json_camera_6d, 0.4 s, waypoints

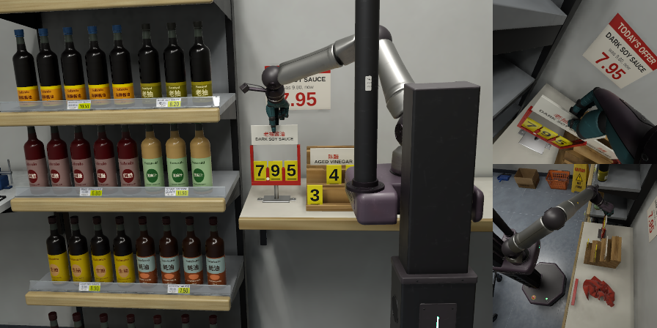R 99 -128 1922, 6 94 35, 13 -35 93, 0, tips 15 40 124, 24 53 126, 6 53 125, -10 42 56, -22 42 51. Camera 656, -4 -96 -26
{"arm": {"position": [0.099, -0.128, 1.922], "rotation": [-0.990, 0.006, 0.142, 0.131, -0.349, 0.928], "gripper": 0.000, "thumb": [0.015, 0.040, 0.124], "index": [0.024, 0.053, 0.126], "middle": [0.006, 0.053, 0.125], "ring": [-0.010, 0.042, 0.056], "little": [-0.022, 0.042, 0.051]}}

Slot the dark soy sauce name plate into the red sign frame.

{"arm": {"position": [0.100, -0.120, 1.924], "rotation": [-0.990, 0.006, 0.143, 0.132, -0.349, 0.928], "gripper": 0.000, "thumb": [0.023, 0.087, 0.092], "index": [0.016, 0.024, 0.109], "middle": [0.004, 0.031, 0.110], "ring": [-0.010, 0.043, 0.056], "little": [-0.022, 0.042, 0.051]}}
